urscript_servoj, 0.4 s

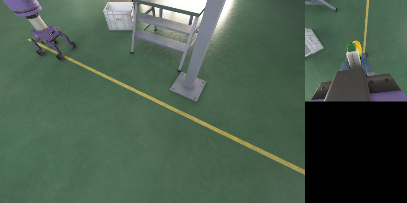R joints -3 12 2 10 -3 31 0, 641 -1 1141, 17 0 -99, 0 -100 0, 32. Torso joints 6. Base. Camera 2325 -1387 1442, -19 50 -85, 95 31 -3
servoj([-0.0471, 0.2136, 0.0277, 0.1761, -0.0495, 0.5401, 0.0039])
rq_move(167)
set_torso([0.006])
set_base([0.000, 0.000, 0.0000])

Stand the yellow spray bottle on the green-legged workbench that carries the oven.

servoj([-0.0474, 0.2128, 0.0273, 0.1756, -0.0493, 0.5411, 0.0045])
rq_move(255)
set_base([0.040, -0.061, -0.0075])
